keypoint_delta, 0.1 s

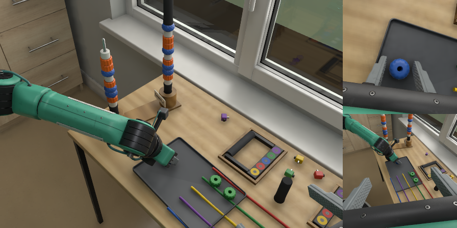R 157 423 227, -32 44 84, 89 -16 43, 110. L -3 790 608, 34 85 39, 76 0 -65, 48. Base. Camera 817, 1 71 70, 100 -1 0

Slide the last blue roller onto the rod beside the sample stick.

R500500500500500500500500500 L500500500469500527530500474
